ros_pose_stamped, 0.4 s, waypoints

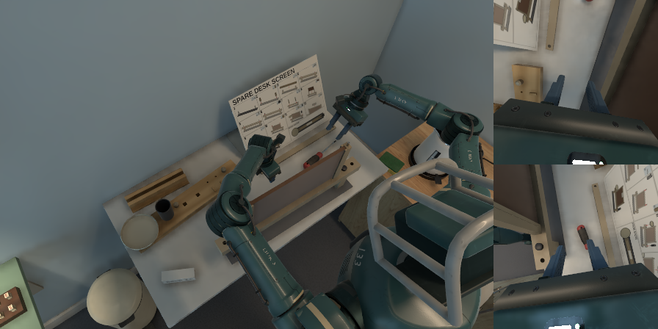R 521 -305 206, 0 50 -87, 100 1 0, 42. L 529 -13 175, 0 -18 -98, -100 -2 0, 42. Base. Camera 85 375 1220, 42 -29 -86, -56 -83 0
right_pose: {position: {x: 0.5214, y: -0.3048, z: 0.2058}, orientation: {x: -0.681, y: -0.685, z: -0.182, w: 0.185}}
right_gripper: {position: 0.0417}
left_pose: {position: {x: 0.5294, y: -0.0126, z: 0.1750}, orientation: {x: 0.710, y: -0.699, z: 0.063, w: 0.062}}
left_gripper: {position: 0.0417}
base: {forward: 0.0000, left: 0.0000, turn_left: 0.000}

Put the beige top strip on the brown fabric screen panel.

right_pose: {position: {x: 0.5365, y: -0.3189, z: 0.1604}, orientation: {x: -0.680, y: -0.686, z: -0.184, w: 0.181}}
left_pose: {position: {x: 0.5322, y: -0.0139, z: 0.1620}, orientation: {x: 0.709, y: -0.699, z: 0.063, w: 0.060}}
base: {forward: 0.0001, left: 0.0001, turn_left: 0.000}
